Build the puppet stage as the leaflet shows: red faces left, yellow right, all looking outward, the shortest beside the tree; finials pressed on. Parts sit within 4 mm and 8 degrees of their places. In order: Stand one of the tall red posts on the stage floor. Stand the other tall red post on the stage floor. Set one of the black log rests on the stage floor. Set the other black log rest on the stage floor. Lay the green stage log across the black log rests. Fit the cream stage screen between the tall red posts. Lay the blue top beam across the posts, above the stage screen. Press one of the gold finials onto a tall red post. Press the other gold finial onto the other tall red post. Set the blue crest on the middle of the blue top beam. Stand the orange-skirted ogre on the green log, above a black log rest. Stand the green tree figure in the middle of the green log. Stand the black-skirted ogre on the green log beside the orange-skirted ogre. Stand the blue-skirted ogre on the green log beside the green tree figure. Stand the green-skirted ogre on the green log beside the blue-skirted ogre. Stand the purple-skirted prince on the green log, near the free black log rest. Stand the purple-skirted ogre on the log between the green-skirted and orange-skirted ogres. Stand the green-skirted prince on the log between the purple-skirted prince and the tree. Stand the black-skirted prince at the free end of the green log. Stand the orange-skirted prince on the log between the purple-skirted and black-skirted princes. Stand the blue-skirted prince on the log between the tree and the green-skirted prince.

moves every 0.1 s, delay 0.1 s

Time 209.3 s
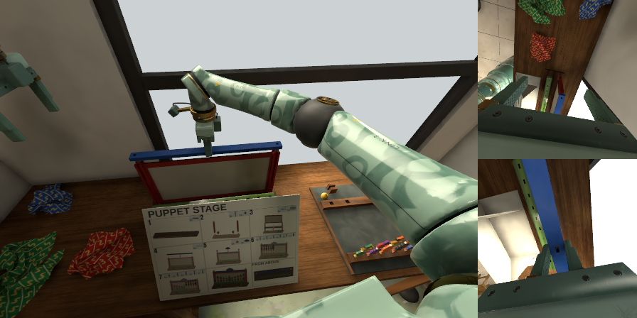C544 R477601365499600501487498599028e539548326 L388558341500600500487500599110e394514269

R501503499
R501504499
R500505499
R500505499
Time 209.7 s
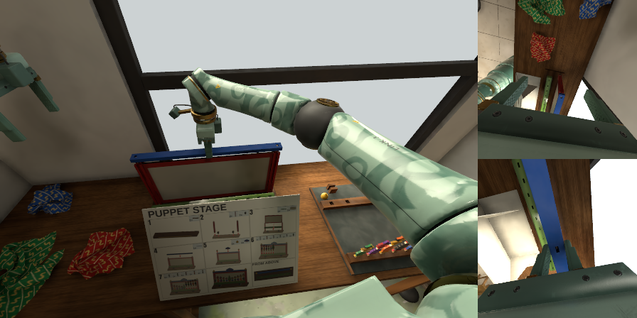C544 R477603365499600501487498599028e539548326 L388558341500600500487500599110e394514269

R500504499
R501504500
R501505500500500499500
hold
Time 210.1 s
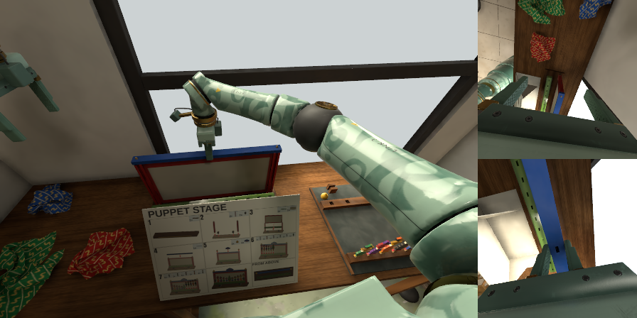C544 R477605365499600501487498599028e539550326 L388558341500600500487500599110e394514269

R500501499500500500500
hold
hold
R500501500500500500526
hold
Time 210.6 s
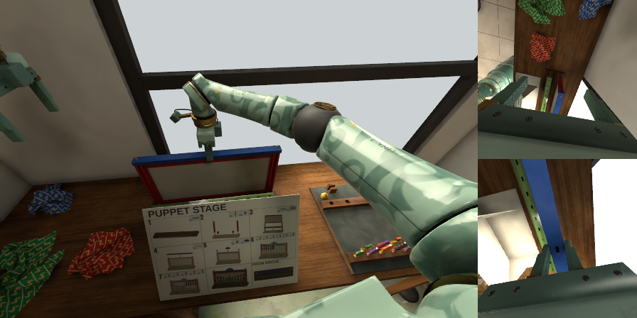C544 R477606365499600501487499599032e538550326 L388558341500600500487500599110e394514269

hold
hold
hold
hold
R505487499500502500500 L510502497500505500460
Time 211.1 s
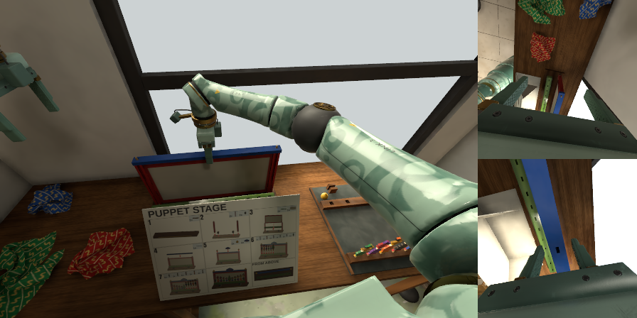C544 R477606365499600501487499599054e538550326 L388558341500600500487500599110e394514269

R510476499500506500500 L520506494500510500460
R519477500500511500500 L524507491500514500460
R528485500499516500500 L526507491500517500468
R530491500499518500500e528503504 L525506493500518500500
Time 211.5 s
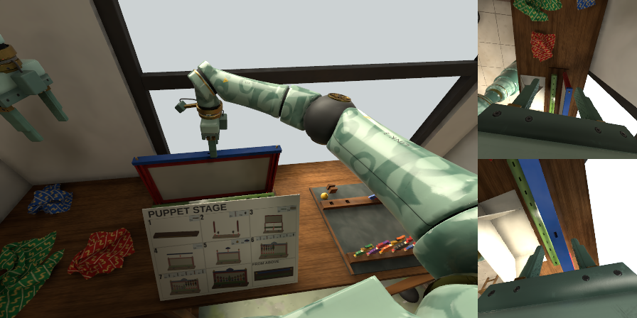C544 R483598365500600501500499600054e544547327 L396561338500600500504500600053e391515267

R527494501500519500500 L523506494500518500500
R525495501500519500500 L521507493500518500500
R524495500499518500500 L519507493499518500500
R523495499499518500500 L519505494500518500500
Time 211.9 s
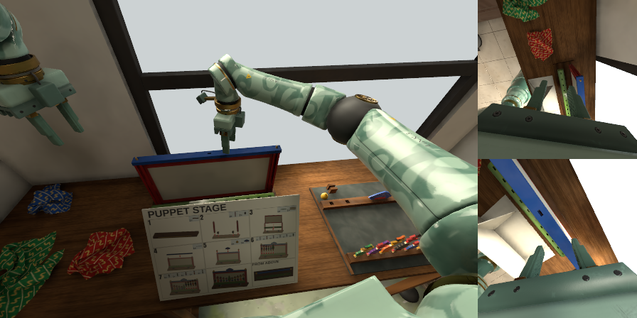C544 R495595365499600501528499596054e556548328 L406564335500600500532500595040e389516265

R522496500500519500500 L520505494500518500500
R522496500500519499500 L520505493500517500500
R522495500499518499500 L519506494500517500500
R523495500499518500500 L519506494500518500500
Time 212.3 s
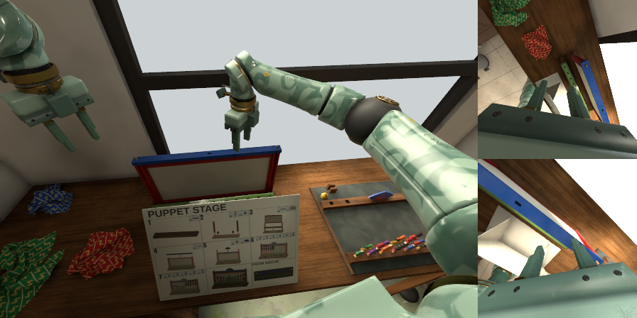C544 R506593365500600501558499582054e567548328 L416567332499600501559500580040e388519265

R523495500500518500500 L520506493499518500500
R524495500500518500500 L521505493499518500500e503502504
R525495500500518500500e521496496 L522506494500518500500e502502503
R527495500499518500500 L523507493500518499500
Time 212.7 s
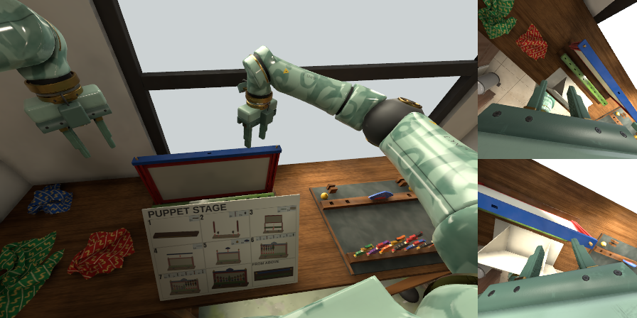C544 R515591365500600501576499565054e574548327 L424569330499600500577501563040e389520267

R528494501499518500500 L525508492500517499500
R528494500500516500500 L524507492500515500500
R525495500500512500500 L521506493500511500500
R515497500500506500500 L513504495500506500500
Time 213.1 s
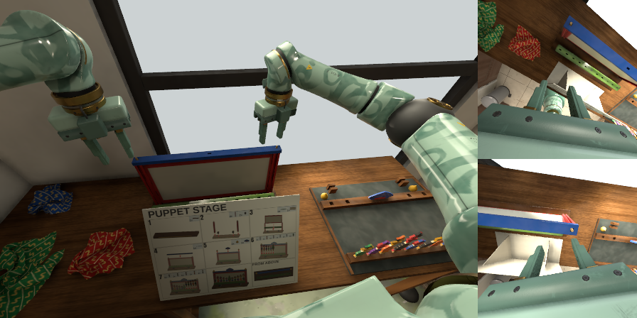C544 R528589366500600501590500543054e584547324 L434573327499600500591500542040e390522269

L504501498
hold
hold
hold
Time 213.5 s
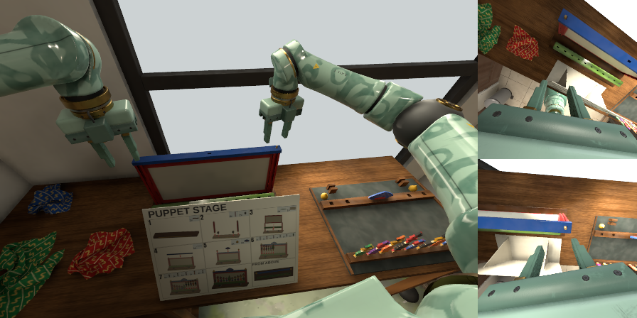C544 R530589366500600501591500540054e587547323 L436574326500600500592500539040e391523270

hold
L501499500
hold
hold
hold
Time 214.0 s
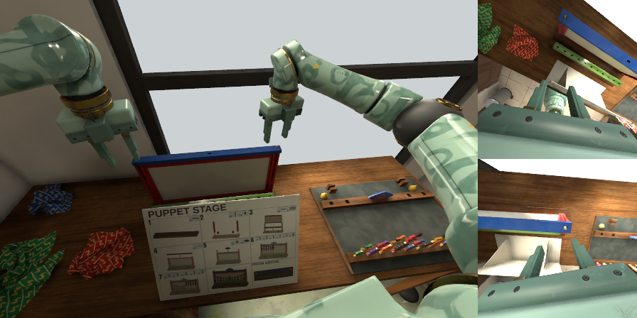C544 R530589366500600501591500541054e587547323 L436574326500600500592500539040e391523270

hold
B500497499
B500492497
B500487496
R503500500 B501481494
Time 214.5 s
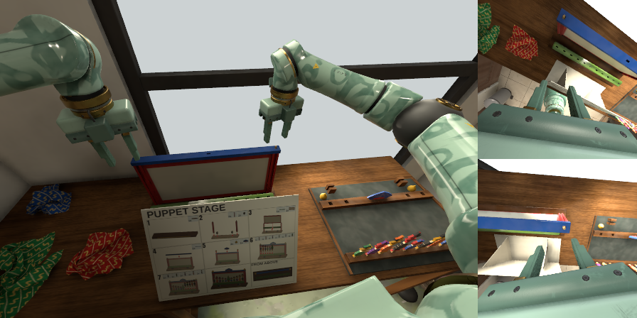C544 R530589366500600501591499541054e588547323 L437574326500600501592500539040e393523271

B501475492
B501471491
B501467489
B501462488
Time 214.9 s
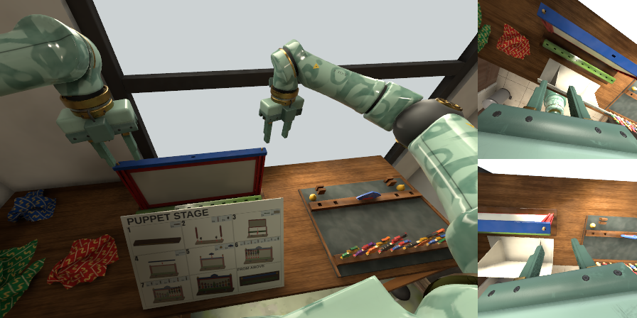C544 R530589366500600501591500541054e587547323 L436574326500600500592500539040e391523270

B501457486
B501454485
B500451484
B500449484
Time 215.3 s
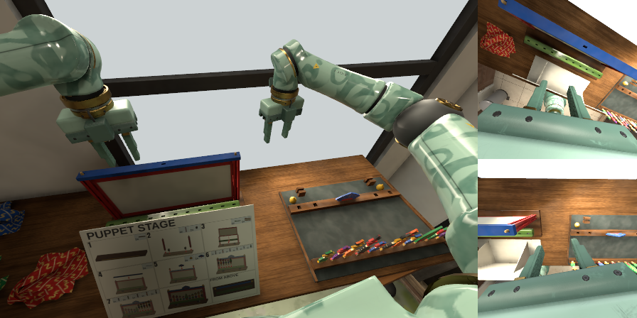C544 R530589366500600501591500541054e590547323 L436574326500600500592500539040e394523271

L501499499 B501447483
B501445482
B501443482
B501443482
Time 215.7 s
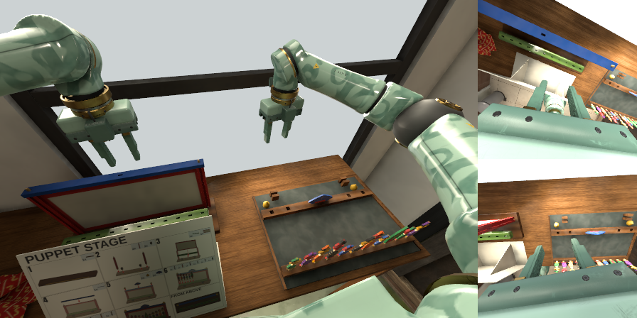C544 R530589366500600501591500541054e587547323 L437574326500600500592500539040e392523270

B501443481
B501444481
B501445482
B501446483
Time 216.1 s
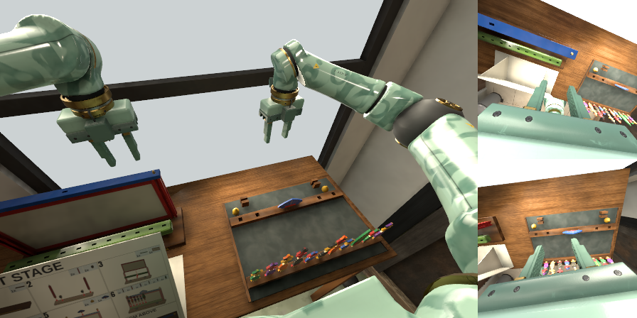C544 R530589366500600501591500541054e586547323 L437574326500600500592500539040e391523270

B501449484
B501452484
B501454485
B501458487
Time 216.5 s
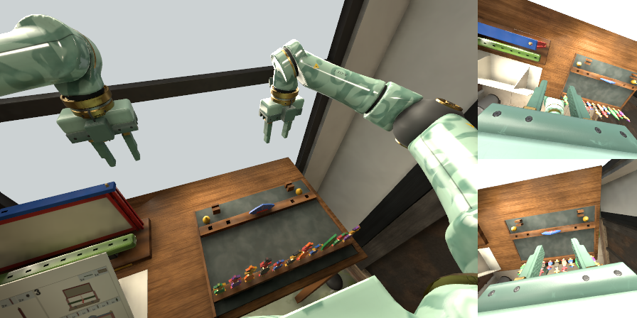C544 R530589366500600501591500541054e586547323 L436574326499600500592500539040e391523270

B501462488
B501466489
B501471491
B500477492
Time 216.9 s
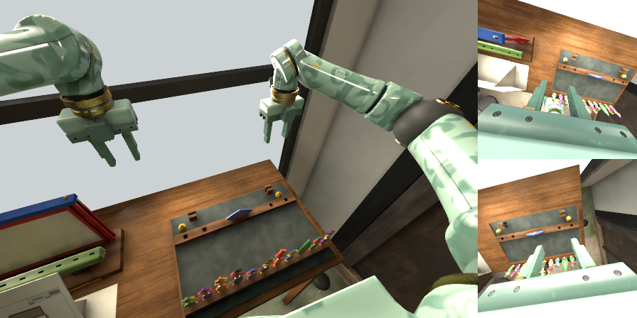C544 R530589366500600501591500541054e586547323 L436574326499600500592500539040e391523270

B500482494
B500487496
B500492497
hold
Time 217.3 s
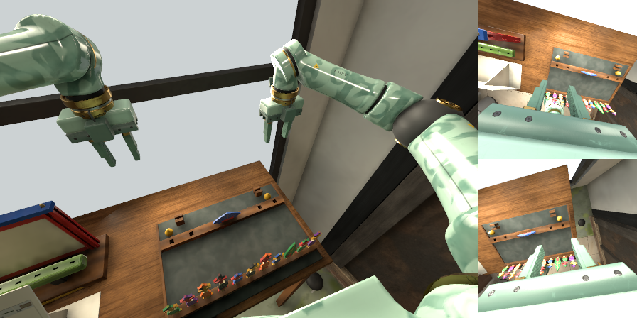C544 R530589366500600501591500541054e586547323 L436573326499600500592500539040e391523270

hold
hold
hold
hold
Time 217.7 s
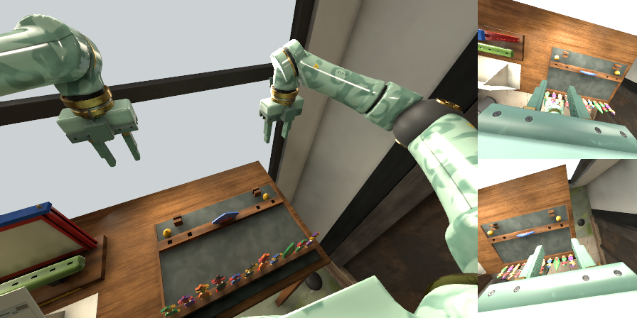C544 R530589366500600501591500541054e587547323 L437574326500600500592500539040e392523270

R501513500 L501514500
R501528500 L500530499500501500500
R501540500 L498542499500502500500
R501547501 L498549500500502500500
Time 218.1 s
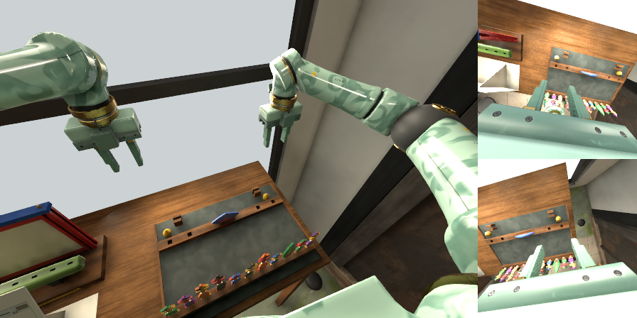C544 R530597366500600501591500541054e587553322 L437582326500600500592500538040e390530271

R501551500 L500552500500502500500
R502551500500501500500 L500552499500502500500
R502550500 L499551499500503500500
R501550500 L499551499501503500500
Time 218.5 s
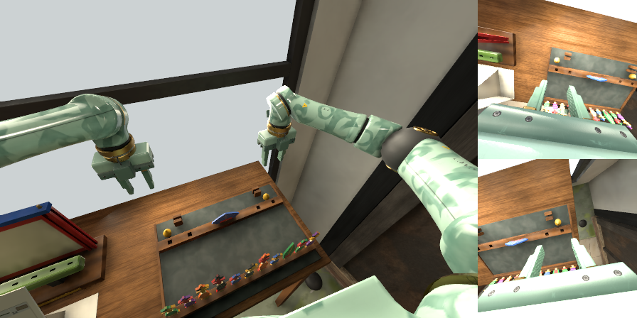C544 R531617366500600500592500540054e586562320 L436603326500600500593500536040e390542271

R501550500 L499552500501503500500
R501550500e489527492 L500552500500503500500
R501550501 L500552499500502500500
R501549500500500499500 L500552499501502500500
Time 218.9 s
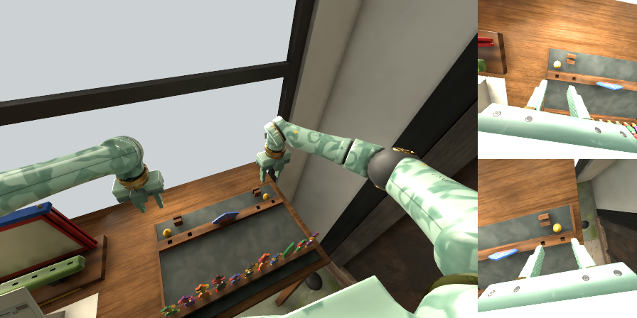C544 R531640366500600500592500540054e582573317 L436626326500600499595500531040e392557271

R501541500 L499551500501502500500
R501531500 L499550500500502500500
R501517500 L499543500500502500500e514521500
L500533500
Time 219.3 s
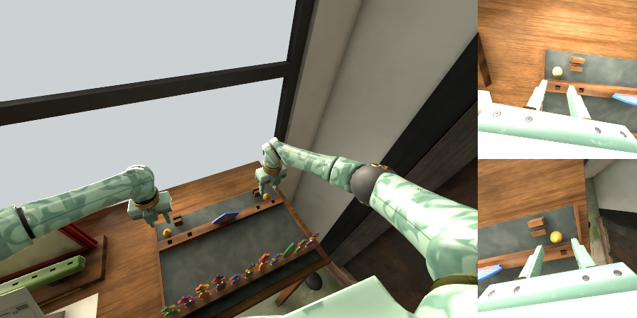C544 R532659367501600499592499540054e575581315 L436650326500600499596500529040e398570270

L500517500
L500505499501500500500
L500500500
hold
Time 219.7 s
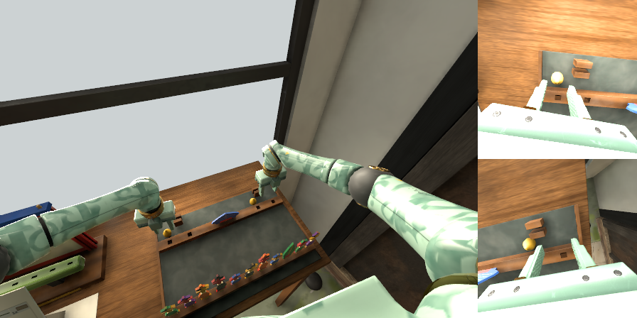C544 R532660367501600500592499540054e575582314 L436659326500600499596500527040e401575270

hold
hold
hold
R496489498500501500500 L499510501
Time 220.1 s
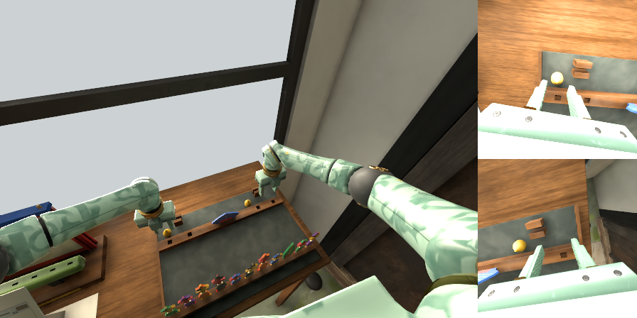C544 R532660367501600500592499540054e575582314 L436659326500600500596500527040e401575270

R490478496500502500500 L499521502
R476480491500504500500 L500521501501500500500
R464490485500506500500e486496506 L500516500
R459504483500506500500e478498506 L500508500
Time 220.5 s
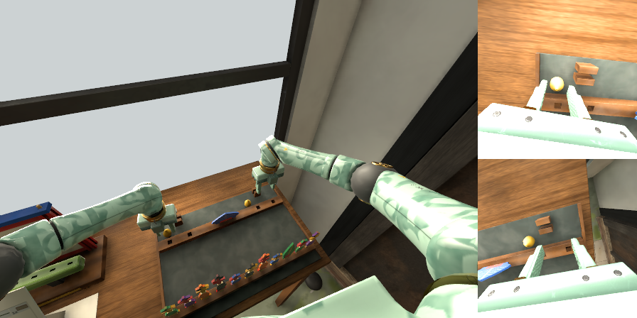C544 R526653365501600500593499537054e575580316 L435666327500600500596500527040e404578270

R463516485500506500500e473505502 L499502500
R477528490500504500500
R492533496500502501500
R499527499500501501500
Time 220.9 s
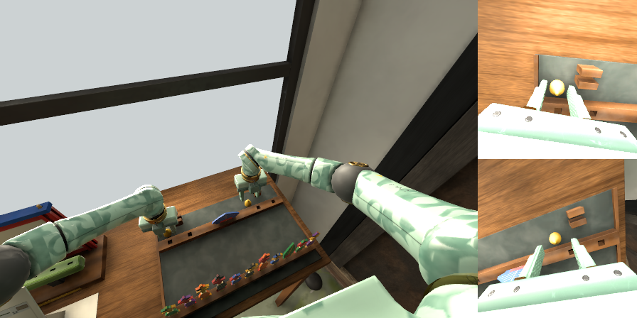C544 R511662358501600500596499529054e563583315 L435668327500600500596500528040e406580270

R500517500
R500509499
hold
hold
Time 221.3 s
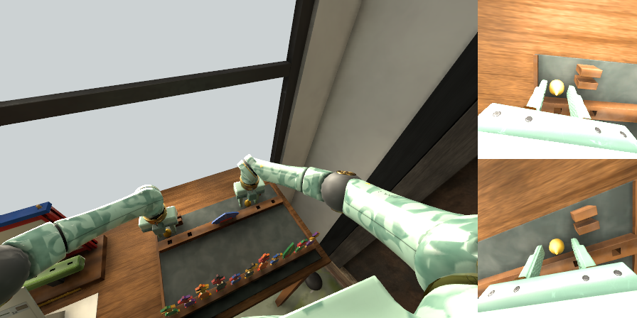C544 R511669358500600500596500528054e560586314 L435668327500600500596500528040e406580270

hold
R501499500500500500460 L500500499500500500460
R500499500500500500460
R500499500500500500460
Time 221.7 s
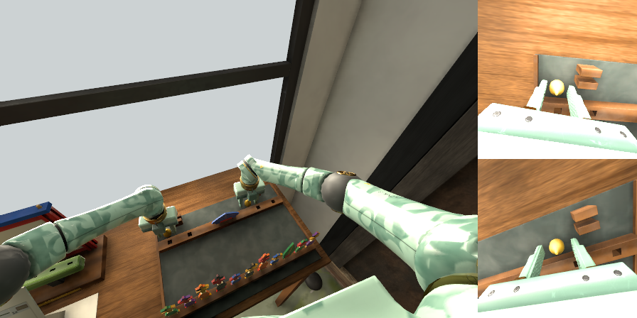C544 R511669358500600500596500528027e560585314 L435668327500600500596500528027e406580270

hold
hold
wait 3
R497486499 L497485500500498500500
R492470499 L492470500500495500500
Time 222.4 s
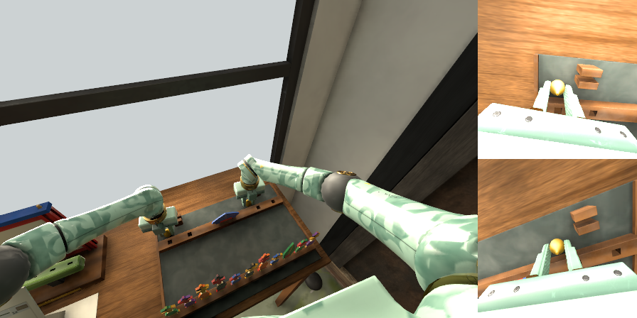C544 R511668358500600500596500528027e561585315 L435668327500600500596500528027e404578269

R485459499500501500500 L480463500500490500500
R480454498e499475515 L470461501499485500500
R478451497 L467463501499483500500
R478450498499501500500 L468466501500482500500
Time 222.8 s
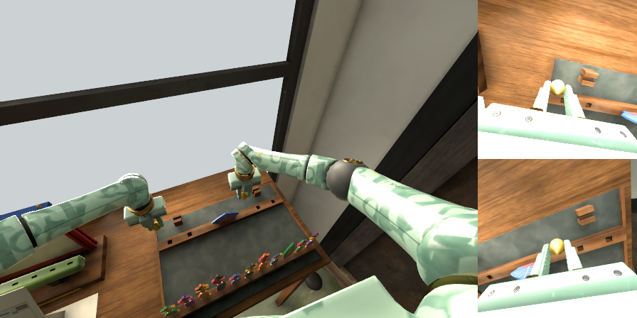C544 R505652358500600501596500527027e562578319 L427653327500600501591500541027e396571268

R478451498 L471469501500481500500
R478451497500501500500 L473471500499481500500e485479494
R477451497500501500500 L473472500499482500500
R477451498 L474473500500482500500
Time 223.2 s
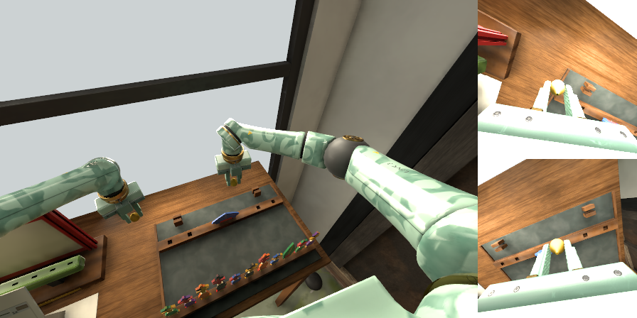C544 R494628357500600501597500526027e557563325 L412638328500600500573500568027e386560263

R477451498500501500500 L475474500500481500500
R478450498 L476474501500481500500
R478450498499501500500 L476474501500482500500
R479452498499501500500 L476474501500482500500
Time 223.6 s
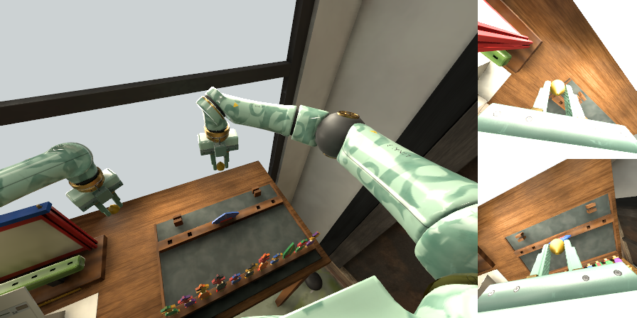C544 R484605357500600500597500524027e548550328 L401626328500600500551500586027e381554260

R482459498500501500500 L475474500500482500500
R486468498 L475474500500482500500
R492482499 L475473500500482500500
L474472501500481500500
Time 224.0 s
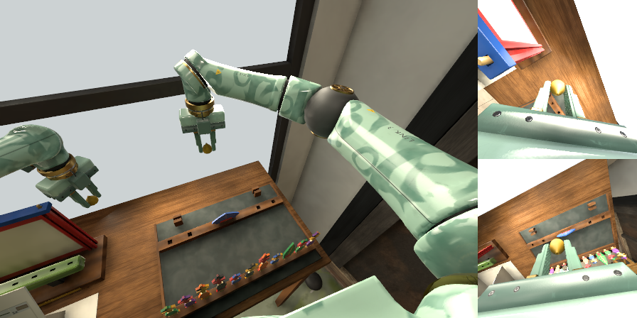C544 R477590356500600500597500523027e543542327 L391616329500600500528500596027e379549258

L472470501500481500500
L471469501500482501500
L468466500500482501500
L466464500500483500500
